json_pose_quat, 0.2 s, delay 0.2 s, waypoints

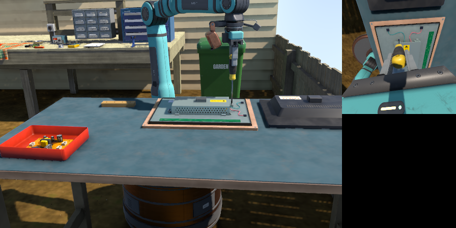R 410 322 1052, 1 0 -100, 99 15 1, 31. Base. Camera 1706 240 1296, -93 -12 -33, -12 99 -4
{"arm": {"position": [0.410, 0.322, 1.052], "rotation": [0.002, 0.651, 0.759, 0.004], "gripper": 0.031}, "base": [0.000, 0.000, 0.000]}

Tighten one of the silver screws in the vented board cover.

{"arm": {"position": [0.411, 0.322, 1.050], "rotation": [0.005, 0.884, 0.467, -0.001], "gripper": 0.000}}
